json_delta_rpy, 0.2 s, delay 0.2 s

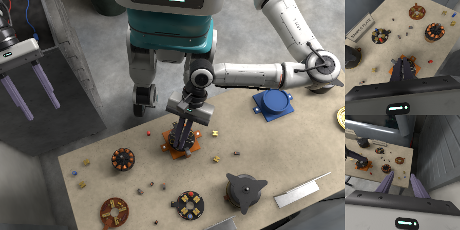R 479 -280 1113, 61 42 -67, 56 -83 0, 60. L 471 78 921, 51 -14 -85, -27 -96 0, 7. Base. Camera 727 73 1788, -37 -3 -93, -11 99 1

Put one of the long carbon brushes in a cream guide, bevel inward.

{"right": {"grip": 0.46}, "left": {"position": {"x": -0.1, "y": -0.4, "z": -1.1}, "grip": 0.13}}
